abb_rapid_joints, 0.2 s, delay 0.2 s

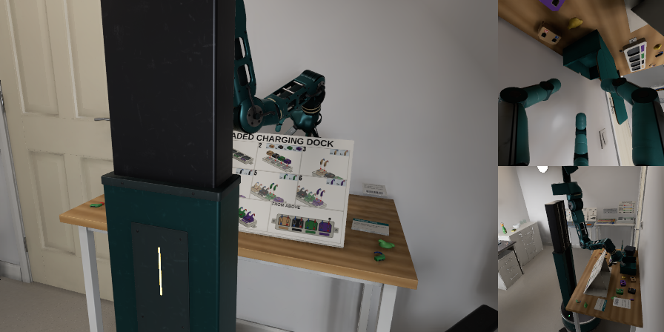R joints 32 9 105 18 -84 -131, 481 -89 226, 34 63 -70, -49 75 44, 68, tips 0 -43 152, 36 21 152, -36 21 152. Torso joints 840. Base. Camera -656 -311 446, 92 28 -27, 30 -95 3
MoveAbsJ [32.4,8.9,105.4,18.2,-83.8,-130.7], vmax, fine, tool0;
g_MoveTo 67.7;
Set_thumb [0.0,-42.5,152.3];
Set_index [36.4,21.0,152.5];
Set_middle [-36.4,21.0,152.5];
Set_torso [840.1];
Set_base [0.0,0.0,0.0];

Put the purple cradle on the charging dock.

MoveAbsJ [32.8,18.3,84.0,4.3,-79.6,-131.6], vmax, fine, tool0;
g_MoveTo 67.9;
Set_index [36.6,21.2,152.5];
Set_middle [-36.6,21.2,152.5];
Set_base [-0.1,0.0,0.0];
